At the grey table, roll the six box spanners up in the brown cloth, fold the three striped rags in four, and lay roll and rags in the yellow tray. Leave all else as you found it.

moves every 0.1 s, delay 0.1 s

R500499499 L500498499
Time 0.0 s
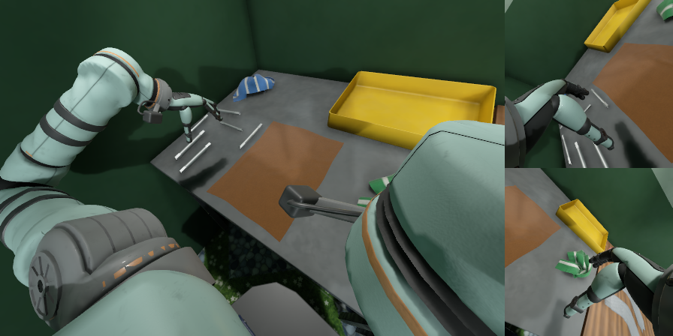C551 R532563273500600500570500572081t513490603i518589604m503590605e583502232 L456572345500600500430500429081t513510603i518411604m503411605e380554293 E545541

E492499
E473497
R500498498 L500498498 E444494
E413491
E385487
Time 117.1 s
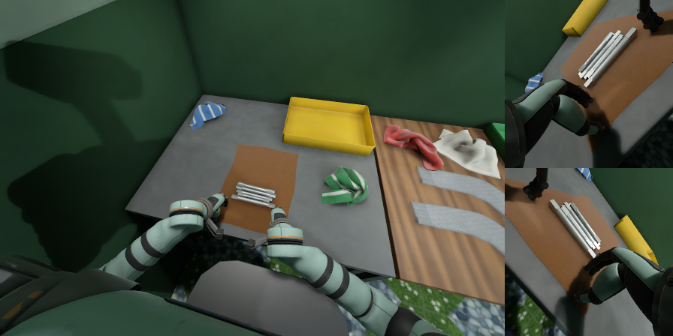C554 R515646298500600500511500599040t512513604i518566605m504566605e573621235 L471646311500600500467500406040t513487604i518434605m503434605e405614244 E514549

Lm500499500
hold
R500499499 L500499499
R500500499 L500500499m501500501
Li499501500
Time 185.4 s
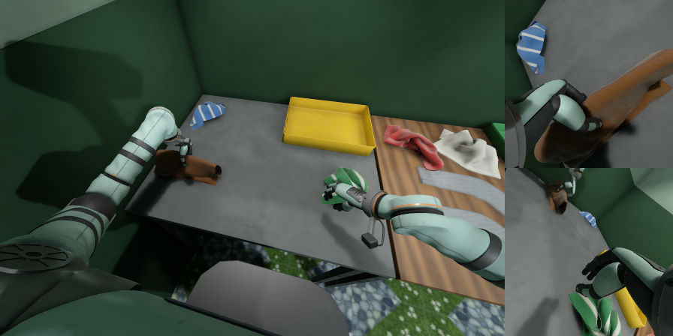C554 R557620304491598515450483585018t513524604i518555605m503554605e628580229 L438635355492588454484453413007t511481604i519460605m502462606e407596288 E514549

L501500502490500502500
L501501502490500502500
L501501502490500502500
L501502502491500502500
L501503503491500502500
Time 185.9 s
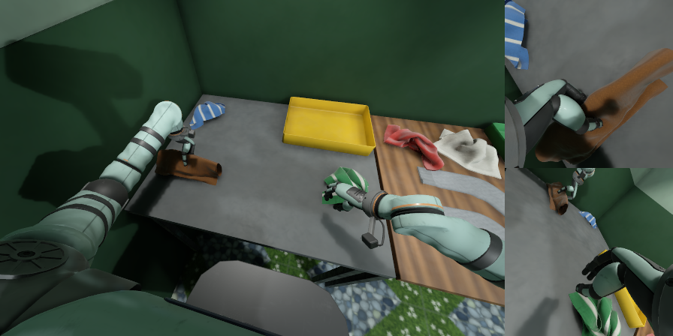C554 R557620304491598515450483585018t513524604i518555605m503554605e628580229 L438637356489578438486437424007t512481604i519460605m502462606e414593296 E514549

L501504503490500502500
L501503503491500502500
L502503502493501501500
L501501501495501501500
L500499499497500501500
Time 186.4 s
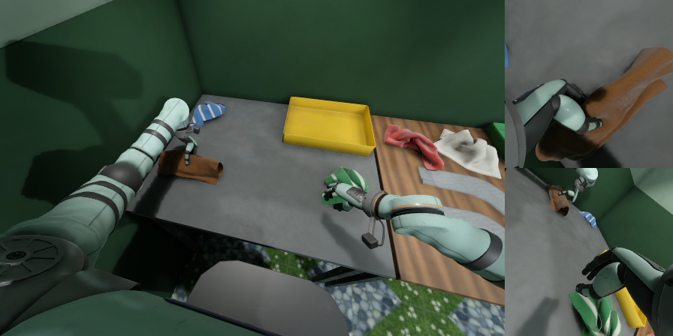C554 R557620304491598515450483585018t513524604i518555605m503554605e628580229 L439640358487566426487425435007t512481604i519460605m502462606e422589304 E514549

L500498499
hold
hold
hold
L500498498t503475493
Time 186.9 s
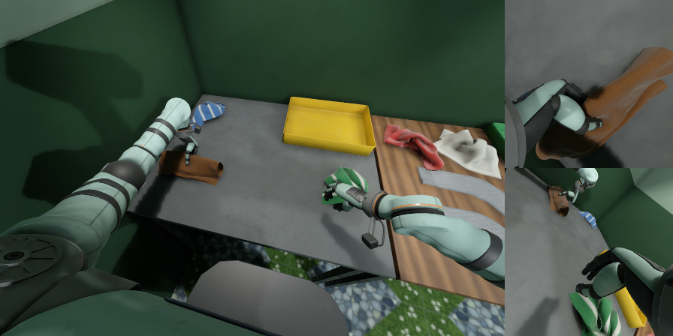C554 R557620304491598515450483585018t513524604i518555605m503554605e628580229 L439640358486564425488423437007t512481604i519460605m502462606e424588306 E514549

Lt502484497i499504498m501498499
Lt501503501i501484503m500479502
Lt501516500i502466501m499466501
Lt501521500i499465499m501468499
Li497474496m502480497
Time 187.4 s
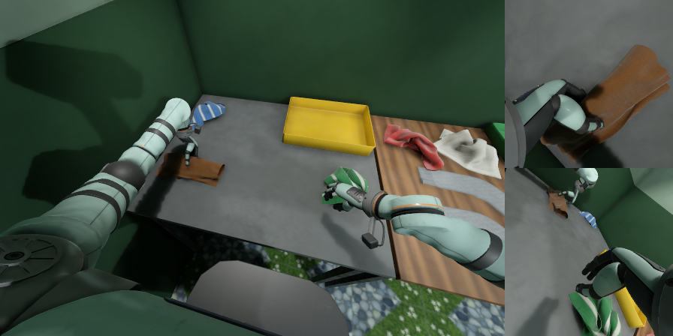C554 R557620304491598515450482585018t513524604i518555605m503554605e628580229 L439640358486565425488424437044t513491605i520433607m502435607e424588305 E514549

Lt500507499i497481495m501486498
Li497484495m502488498
Li498485496m502488499
Lm502488499
Li499487498m501488499
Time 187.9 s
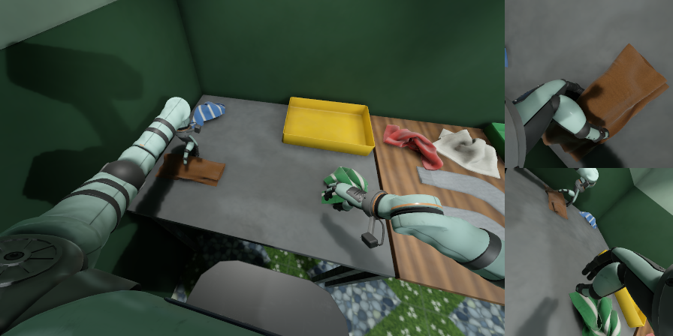C554 R555621307491598515450482585018t513524604i518555605m503554605e626581232 L436640360487565425489424436059t513498604i517424603m504428604e421589308 E514549

Li500487499m501487500
Lm501487500
Li500487500m501487500
Li501487499m500487499
Li501487499
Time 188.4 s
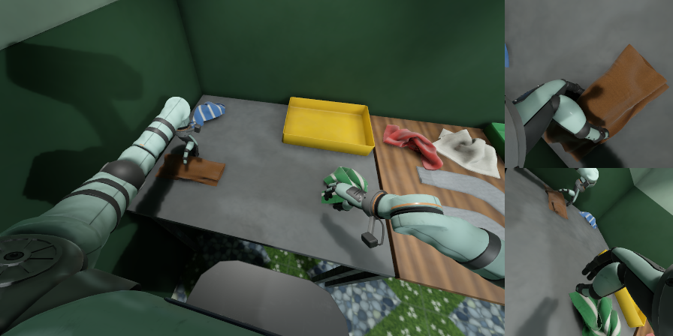C554 R555621307491598515450482584018t513524604i518555605m503554605e626581232 L436640361487565426489424436061t513498604i516424605m504425605e421589308 E514549

Li502486498m500488499
hold
L500504499m499488499
L500503499i503485498
L500502499
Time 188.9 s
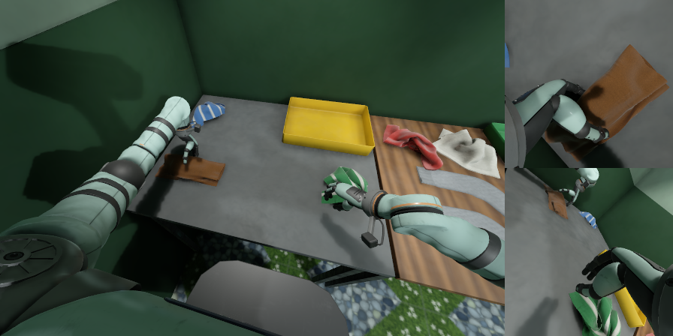C554 R555621307491598515450482584018t513524604i518555605m503554605e626581232 L436640361487565426489424436061t513498604i516424605m504424605e421588308 E514549

L500502499m499488499
L500502499m499489500
L500501499i503486497
L500500499m499491500
L500500499
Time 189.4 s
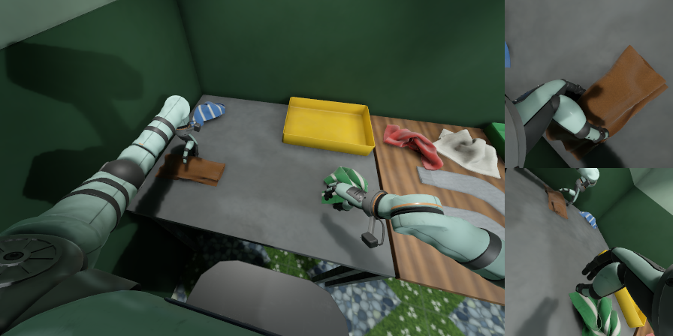C554 R555621307491598515450482585018t513524604i518555605m503554605e626581232 L436639360487565425489424436064t513498604i518422606m504420605e421588308 E514549

L500500498i502489497m499493500
L500500498m499495500
L500499499i501492497
Lm500498500
Li500496498m500500499
